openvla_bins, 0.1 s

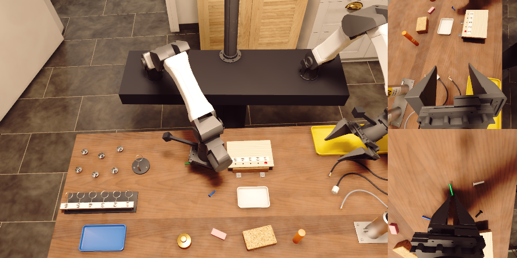R -4 115 1097, -3 55 83, 37 -77 52, 8. L 422 58 965, -63 59 50, -24 -77 59, 74. Camera 1008, -7 -55 -83

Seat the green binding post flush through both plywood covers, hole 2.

126 128 134 132 114 114 0 128 128 128 128 128 128 252
